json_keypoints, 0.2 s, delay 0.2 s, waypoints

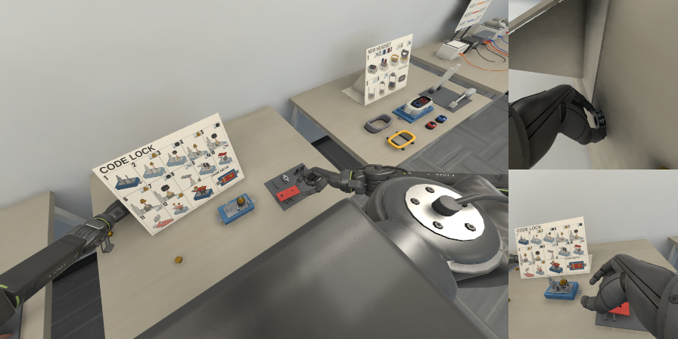R 266 -304 194, 13 75 -64, 99 -17 0, 13, tips 13 22 104, 13 58 105, 6 37 63, -9 34 56, -18 33 50. L 618 261 12, 69 19 -70, -26 97 0, 16, tips 13 -19 105, 12 -59 106, 5 -36 62, -8 -34 56, -18 -33 50. Base. Camera 113 -38 688, 48 -29 -82, -52 -86 0
{"right": {"points": [250.1, -394.1, 270.7, 249.4, -300.7, 193.6, 281.9, -306.4, 193.5], "thumb": [12.8, 21.6, 104.0], "index": [13.0, 57.6, 105.2], "middle": [5.7, 36.8, 62.6], "ring": [-8.5, 33.6, 55.7], "little": [-18.2, 33.2, 50.0]}, "left": {"points": [535.0, 238.5, 94.9, 613.7, 278.2, 11.6, 623.0, 243.3, 11.5], "thumb": [12.6, -19.0, 104.6], "index": [12.2, -59.1, 105.8], "middle": [4.8, -36.3, 62.2], "ring": [-8.4, -33.5, 55.6], "little": [-17.5, -32.6, 50.1]}, "base": [0.0, 0.0, 0.000]}

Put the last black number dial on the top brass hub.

{"right": {"points": [249.7, -393.9, 271.9, 249.2, -300.9, 194.2, 281.9, -306.8, 194.1], "thumb": [13.0, 21.9, 104.1], "index": [13.0, 56.7, 105.2], "middle": [5.6, 36.0, 61.9], "little": [-17.6, 33.3, 48.5]}, "left": {"points": [534.8, 238.8, 95.3, 615.5, 271.1, 12.0, 620.8, 251.1, 11.9], "thumb": [13.6, -32.0, 101.7], "index": [14.4, -46.3, 101.9], "middle": [4.8, -36.3, 59.2], "ring": [-8.4, -33.5, 53.6], "little": [-17.5, -32.7, 48.1]}}
